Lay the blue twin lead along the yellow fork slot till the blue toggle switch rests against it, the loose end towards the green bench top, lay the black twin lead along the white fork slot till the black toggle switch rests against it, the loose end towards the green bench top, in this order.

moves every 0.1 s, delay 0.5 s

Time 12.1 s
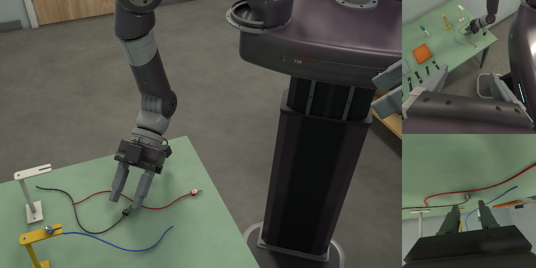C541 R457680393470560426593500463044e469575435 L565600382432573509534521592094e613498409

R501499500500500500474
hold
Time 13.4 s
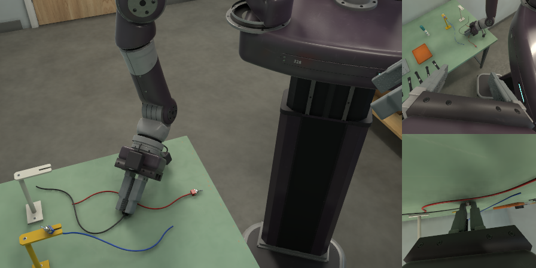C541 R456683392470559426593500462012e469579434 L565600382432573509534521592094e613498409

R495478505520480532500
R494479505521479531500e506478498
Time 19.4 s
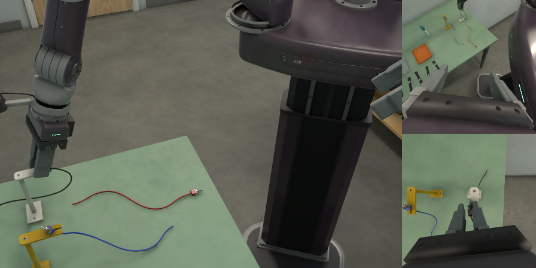C541 R417655395468593479445500584020e464539420 L565600382432573509534521592094e613498409

hold
R504494502500499500500
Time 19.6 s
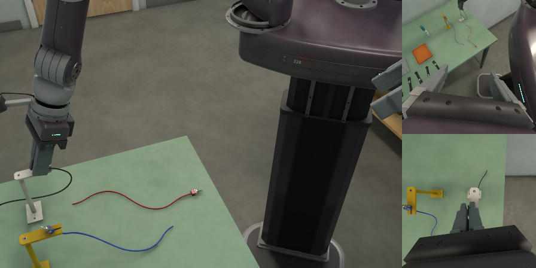C541 R417655395468593479445500584008e464539420 L565600382432573509534521592094e613498409

R506487503500498500500
R511477507499496501500
R517469510499493502500
R523460512497489503500
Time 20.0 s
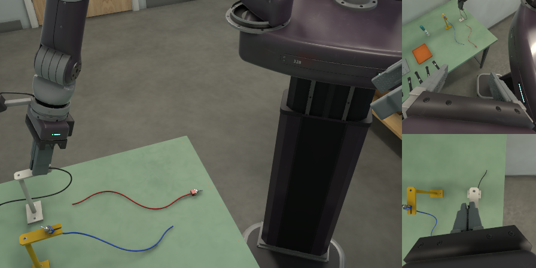C541 R417655395469593479445500584007e464538420 L565600382432573509534521592094e613498409

R527454512496485504500
R526453509493481506500
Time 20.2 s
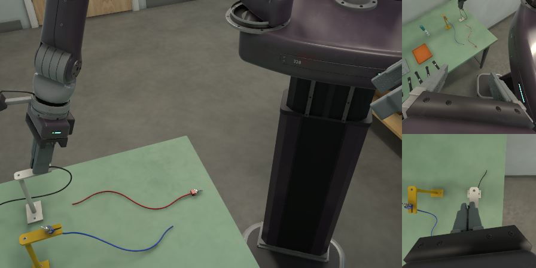C541 R417653396469593479444500583007e464538420 L565600382432573509534521592094e613498409

R523457506491479508500
R518465503488478508500
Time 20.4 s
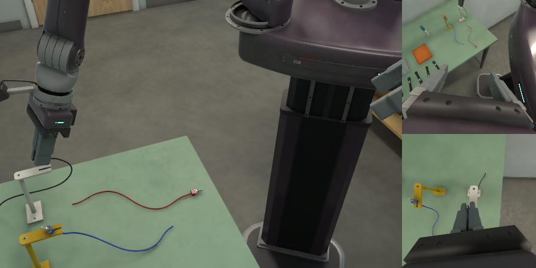C541 R419647397468592477441500581007e466533422 L565600382432573509534521592094e613498409

R513473501486478508500
R510480499486480507500
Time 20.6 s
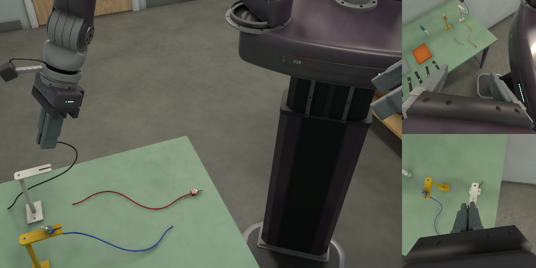C541 R424638400468590472434500575007e471525426 L565600382432573509534521592094e613498409

R507485499486483506500
R505489499488486504500
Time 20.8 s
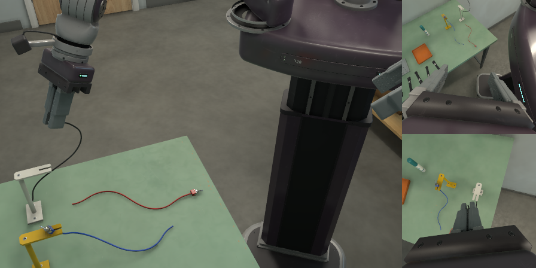C541 R429628401467587462424500565007e476517431 L565600382432573509534521592094e613498409

R504493498492489503500
R503496499496494501500
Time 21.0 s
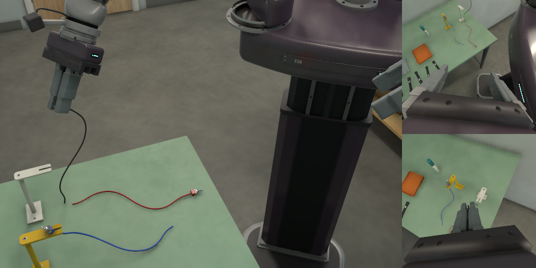C541 R432621402469581449414500552007e480512436 L565600382432573509534521592094e613498409

hold
hold
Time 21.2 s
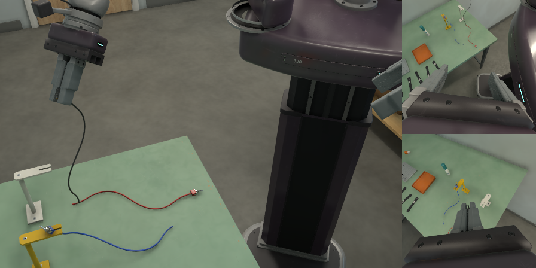C541 R434617401473573437408500539007e480511441 L565600382432573509534521592094e613498409

hold
hold
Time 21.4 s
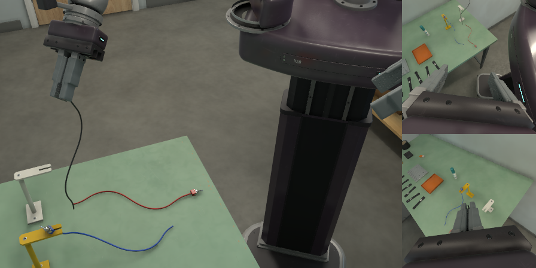C541 R435615401478567429405500530007e478513444 L565600382432573509534521592094e613498409

R501500499
hold
